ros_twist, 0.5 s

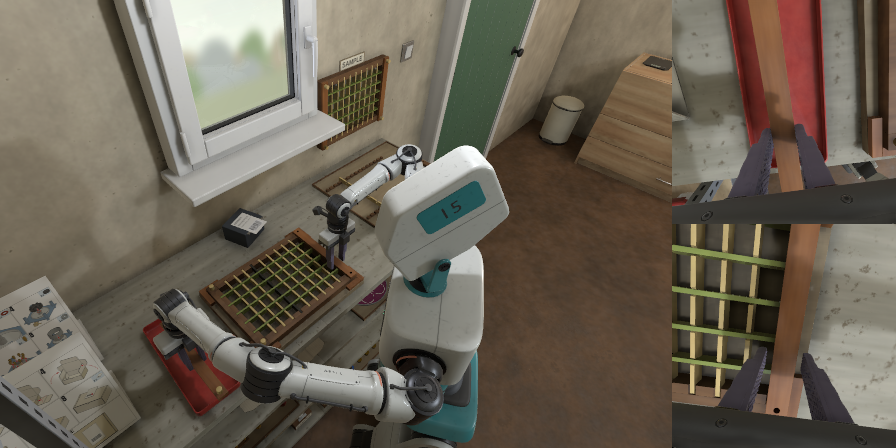R 355 -284 64, 0 1 -100, -50 -87 0, 46. L 620 208 111, 0 0 -100, -50 -87 0, 29. Base. Camera 136 623 1147, 17 -70 -69, -96 -26 2

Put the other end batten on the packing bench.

right_twist: {linear: {x: 0.000, y: 0.000, z: 0.000}, angular: {x: 0.00, y: 0.00, z: 0.00}}
right_gripper: {position: 0.000}
left_twist: {linear: {x: 0.000, y: 0.000, z: 0.000}, angular: {x: 0.00, y: 0.00, z: 0.00}}
left_gripper: {position: 0.000}
cmd_vel: {linear: {x: 0.000, y: 0.000}, angular: {z: 0.000}}
